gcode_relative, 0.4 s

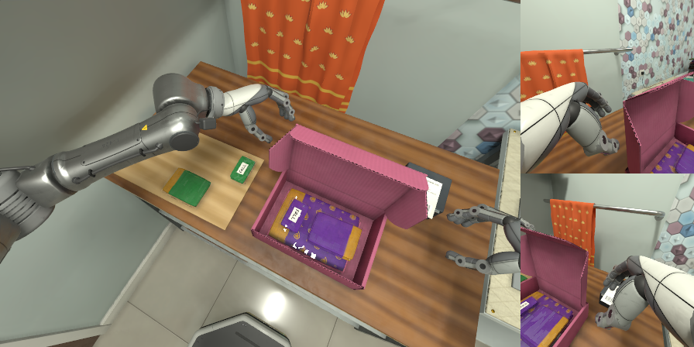R 640 -226 235, 8 50 -86, 97 15 17, 54, tips 13 16 134, 25 86 135, 6 86 135, -11 86 131. L 709 184 251, 10 -59 -80, -91 27 -31, 54, tips 13 -16 134, 25 -86 136, 6 -86 135, -11 -86 131. Base. Camera 385 37 729, 37 24 -90, 47 -88 -4

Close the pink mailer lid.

T1 G91 G1 X60.5 Y42.8 Z13.4 A4.8 B-7.1 C8.5 S54.2
T2 G91 G1 X-0.4 Y0.0 Z0.3 A0.0 B0.0 C0.0 S53.7
M100 (base) 0.1 0.0 -0.1
